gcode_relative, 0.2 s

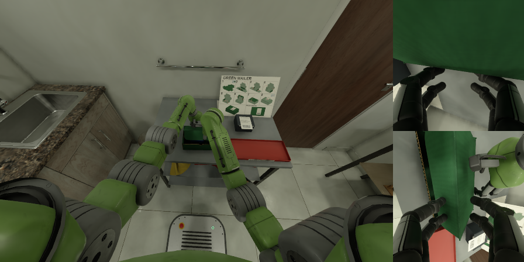R 585 -40 960, 46 1 -89, 89 1 46, 44, tips 18 -30 146, 18 30 147, -18 30 147, -18 -30 146. L 721 2 865, 21 -34 -92, 7 94 -33, 50, tips 19 33 147, 18 -33 146, -18 -33 147, -18 33 146. Base. Camera 109 4 1571, 61 3 -79, 5 -100 0

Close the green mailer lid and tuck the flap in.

T1 G91 G1 X-3.4 Y0.1 Z-17.9 A-0.1 B0.7 C0.0 S43.8
T2 G91 G1 X0.0 Y0.0 Z0.0 A0.0 B0.0 C0.0 S50.8
